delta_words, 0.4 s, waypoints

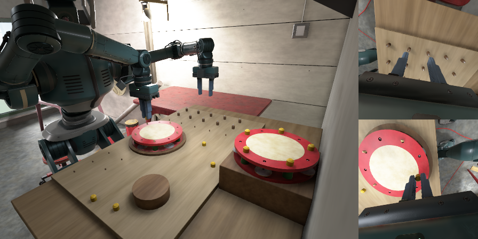R -139 277 701, 0 100 -1, -80 1 60, 13. L 111 256 898, 0 100 0, 80 0 -60, 46. Base. Camera 376, -2 40 92, 100 5 0

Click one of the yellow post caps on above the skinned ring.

R left 4 up 1 away 15 tipaway 0 close 13 L right 0 B500500500
